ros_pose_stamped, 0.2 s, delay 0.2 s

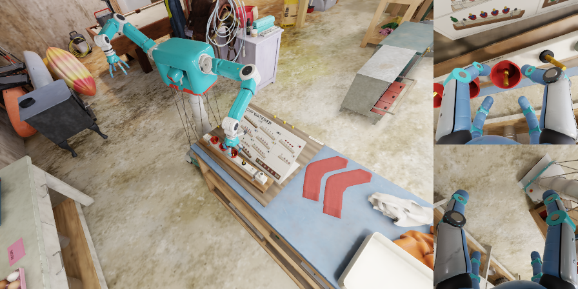R 310 -374 1236, 1 1 -100, 1 100 1, 126, tips 0 -73 123, 72 0 123, 0 72 123, -72 0 123. L 361 617 972, 1 0 -100, -26 97 -1, 62, tips 0 38 123, 38 0 123, 0 -38 123, -38 0 123. Base. Camera 880 1008 1849, -45 -44 -78, -57 81 -14
right_pose: {position: {x: 0.3100, y: -0.3743, z: 1.2364}, orientation: {x: 0.007, y: 1.000, z: 0.006, w: 0.006}}
right_gripper: {position: 0.1261}
right_thumb: {thumb_x: 0.0000, thumb_y: -0.0726, thumb_z: 0.1232}
right_index: {index_x: 0.0724, index_y: 0.0000, index_z: 0.1233}
right_middle: {middle_x: 0.0000, middle_y: 0.0724, middle_z: 0.1233}
right_ring: {ring_x: -0.0725, ring_y: 0.0000, ring_z: 0.1232}
left_pose: {position: {x: 0.3612, y: 0.6172, z: 0.9720}, orientation: {x: -0.129, y: 0.992, z: -0.003, w: 0.005}}
left_gripper: {position: 0.0623}
left_thumb: {thumb_x: 0.0000, thumb_y: 0.0379, thumb_z: 0.1229}
left_index: {index_x: 0.0375, index_y: 0.0000, index_z: 0.1231}
left_middle: {middle_x: 0.0000, middle_y: -0.0378, middle_z: 0.1231}
left_ring: {ring_x: -0.0377, ring_y: 0.0000, ring_z: 0.1230}
base: {forward: 0.0000, left: 0.0000, turn_left: 0.000}

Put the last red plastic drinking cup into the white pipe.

right_pose: {position: {x: 0.3098, y: -0.3743, z: 1.2364}, orientation: {x: 0.007, y: 1.000, z: 0.006, w: 0.006}}
right_thumb: {thumb_x: 0.0000, thumb_y: -0.0725, thumb_z: 0.1232}
right_index: {index_x: 0.0723, index_y: 0.0000, index_z: 0.1233}
right_middle: {middle_x: 0.0000, middle_y: 0.0723, middle_z: 0.1233}
right_ring: {ring_x: -0.0723, ring_y: 0.0000, ring_z: 0.1233}
left_pose: {position: {x: 0.3450, y: 0.6247, z: 1.0691}, orientation: {x: -0.149, y: 0.989, z: -0.003, w: 0.004}}
left_gripper: {position: 0.0672}
left_thumb: {thumb_x: 0.0000, thumb_y: 0.0402, thumb_z: 0.1229}
left_index: {index_x: 0.0401, index_y: 0.0000, index_z: 0.1231}
left_middle: {middle_x: 0.0000, middle_y: -0.0404, middle_z: 0.1231}
left_ring: {ring_x: -0.0403, ring_y: 0.0000, ring_z: 0.1230}
